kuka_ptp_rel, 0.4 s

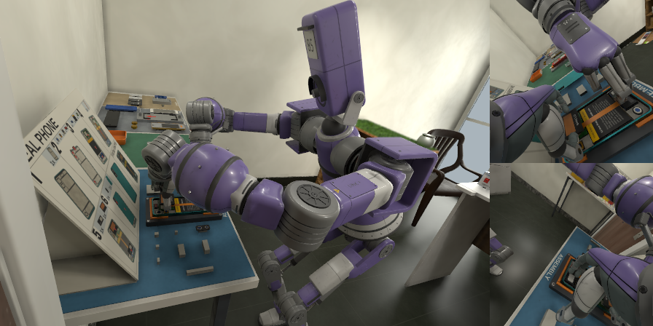R joints 111 38 -64 106 96 -81 -25, 476 -47 40, 1 -11 -99, 0 99 -11, 70, tips 15 3 124, 24 88 125, 6 89 125, -10 40 66. L joints 122 23 -82 71 112 -68 -46, 586 -11 30, 0 -2 -100, 0 100 -2, 27, tips 16 -19 107, 17 -76 108, 6 -44 64, -10 -42 58. Torso joints 289. Base. Camera 643 568 442, -38 -82 -42, -93 34 17

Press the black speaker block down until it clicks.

R: PTP_REL {A1 0.91, A2 -0.12, A3 0.60, A4 0.01, A5 0.79, A6 -0.89, A7 0.48}
R: GRIP(76.0)
R: SET_index({index_x 0.0, index_y 2.5, index_z -0.3})
R: SET_middle({middle_x 0.0, middle_y 1.4, middle_z 0.9})
L: PTP_REL {A1 0.06, A2 0.12, A3 -0.01, A4 0.30, A5 -0.05, A6 0.06, A7 0.18}
L: GRIP(11.2)
